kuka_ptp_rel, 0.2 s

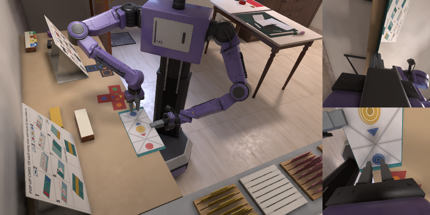R joints 84 41 59 125 42 76 28, 327 -119 840, 1 0 -100, 65 -76 0, 26. L joints 38 36 67 91 -115 63 37, 380 6 801, 66 -75 0, 0 0 100, 1. Torso joints 827. Base. Camera 1204 221 1726, -72 -16 -68, -29 95 8

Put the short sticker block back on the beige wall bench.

R: PTP_REL {A1 2.07, A2 3.41, A3 -0.08, A4 -1.69, A5 3.47, A6 -1.30, A7 -5.62}
R: GRIP(65.8)
L: PTP_REL {A1 -0.01, A2 -0.06, A3 0.02, A4 -0.03, A5 0.07, A6 -0.05, A7 -0.04}
L: GRIP(0.0)
